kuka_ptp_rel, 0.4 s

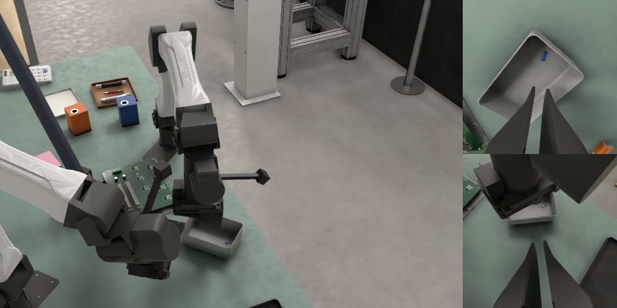R joints 12 -8 119 50 50 101, 323 -99 174, 11 69 -72, 98 5 20, 10. L joints 49 24 87 69 87 -100, 339 28 66, -4 -4 -100, 51 -86 1, 12. Camera 720 -691 916, -34 70 -63, 90 44 0

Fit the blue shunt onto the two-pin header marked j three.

L: PTP_REL {A1 -1.84, A2 0.95, A3 -1.08, A4 0.97, A5 -2.79, A6 -3.28}
L: GRIP(11.9)
